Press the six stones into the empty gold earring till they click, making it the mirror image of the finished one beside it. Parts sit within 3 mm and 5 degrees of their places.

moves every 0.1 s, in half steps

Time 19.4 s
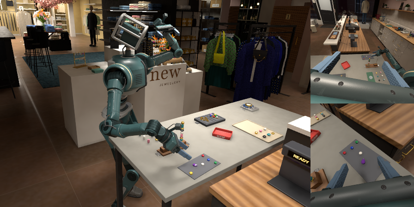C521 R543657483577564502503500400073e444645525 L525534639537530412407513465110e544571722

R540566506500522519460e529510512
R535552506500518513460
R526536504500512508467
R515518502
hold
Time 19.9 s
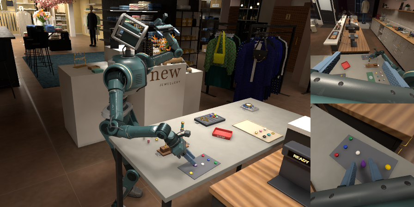C521 R549667484571571494492500400032e450647527 L525534639537530412407513465110e544571722

R500500500
hold
R500502500
R506508500
R513516500500502500500
R514518498
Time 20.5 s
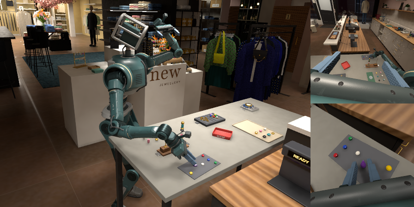C521 R551669484571571494492500400026e451647528 L525534639537530412407513465110e544571722

R508516500
R504510499
R502506499
hold
hold
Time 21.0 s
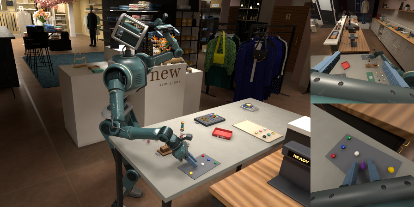C521 R552671484571571494491500400026e453648528 L525534639537530412407513465110e544571722

R500500500500500500487
hold
hold
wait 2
R498500501500500500497
hold
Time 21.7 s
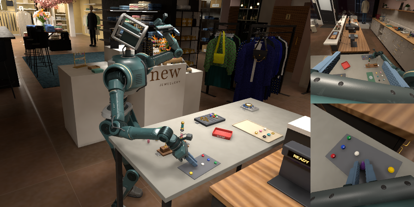C521 R552671484571571494491500400015e452648528 L525534639537530412407513465110e544571722

R500500500
hold
R500498500
R500488500
R501476502
R503458510
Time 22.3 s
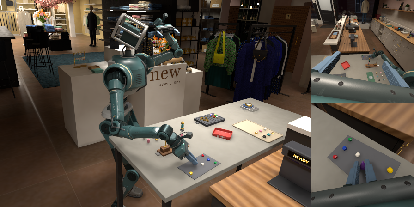C521 R552669484571571494491500400015e452647528 L525534639537530412407513465110e544571722

R505444522500502500500e505494496
R506428538501504502500e510494497
R510416551501506502500
R512408559501508502500
R513406561501510502500
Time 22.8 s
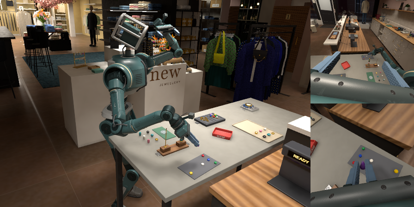C521 R554647496569571490486500401015e455645526 L525534639537530412407513465110e544571722

R512410565501510502500e540482494
R514422571501510504500e549486501
R517454587501512504500e547498515
R522488602503516503500e541510525
R525506612503518501500e532504515
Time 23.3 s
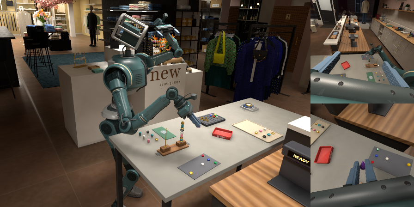C521 R558634515566573483475500403015e466643528 L525534639537530412407513465110e544571722

R525508612501518502500e529486499
R522510610501518502500e534474494
R520514611503518501500e544472499
R520520611504518501500e553472508
R522522609503518501500e562472516
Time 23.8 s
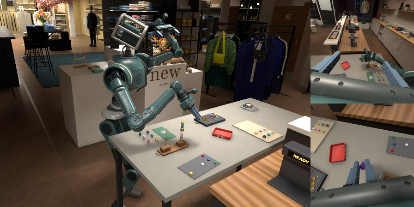C521 R564637545561574472459500409015e477638528 L525534639537530412407513465110e544571722

R522526609503520501500e569470526
R522530609502520499500e572470534
R521532607502518499500e572468542
R521532607500518500500e575466552
R519532607500518500500e576464562
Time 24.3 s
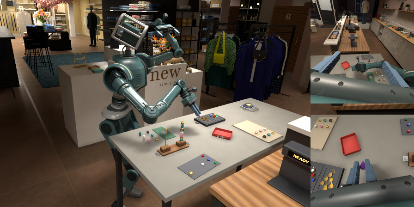C521 R571644576555574460442499419015e496629538 L525534639538530412407513465110e544570722

R518532610500518500500e573462571
R518532610499518498500e569458579
R518530610499516498500e564456589
R519530607499516498500e555454596
R521530607499514498500e546456605
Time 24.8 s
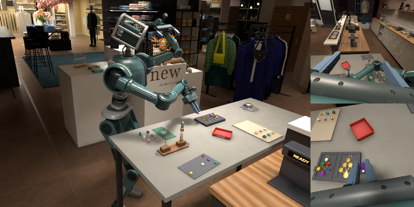C521 R575652604549572451430499429015e513618561 L525534639538530412407513465110e544571722

R522530602499512498500e536456608
R519528595499512498500e524460608
R517520574e514466590
R514514552502504499500e506476565
R508508527502502499500e503488535
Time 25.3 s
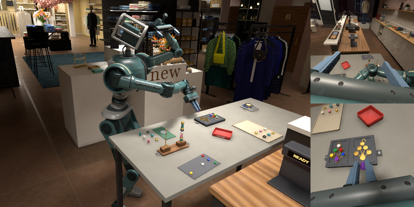C521 R580658623547571447425500434015e519609586 L525534639537530412407513465110e544571722

hold
hold
hold
R510510484e501496491
R520520471e502492485
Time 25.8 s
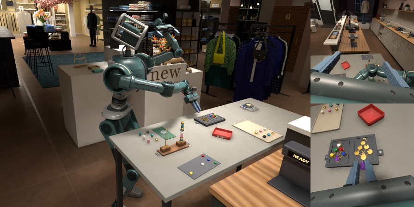C521 R580659623547571447425500434015e519608587 L525534639537530412407513465110e544571722

R523524466e501494483
R516520472
R510510484
hold
hold
hold
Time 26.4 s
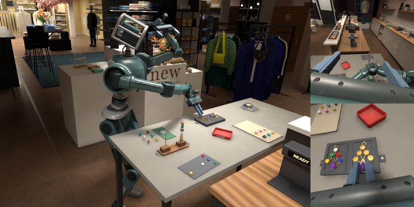C521 R584663617547571447425500434015e519608584 L525534639537530412407513465110e544571722

R508504493
R514508485500500500492
R511510488500500500492
R505510496500500500493
R500508500
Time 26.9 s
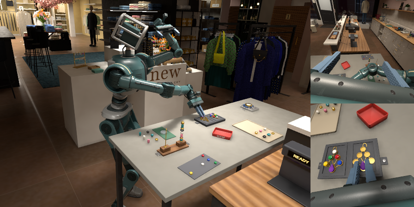C521 R586664615546571447425500434015e519608584 L525534639537530412407513465110e544571722

R500508500
R500512500501498502500
R500516500
R497520499501500504500
R497526499
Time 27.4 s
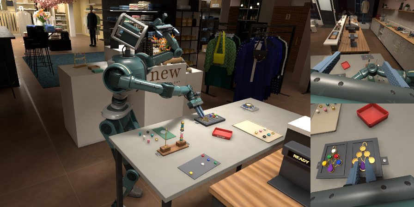C521 R586666615547570447425500434015e519609584 L524534639537530412407513465110e544571722

R497528499504500505500
hold
hold
hold
R497528499
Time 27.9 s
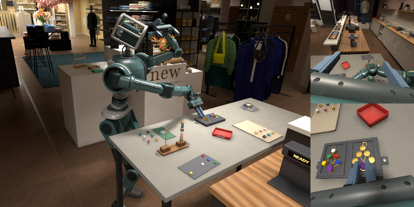C521 R586666615547571447425500434015e519610584 L524534639538530412407513465110e544571722

R499532496504500507500
hold
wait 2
R497536497
R497538497502500508500
hold
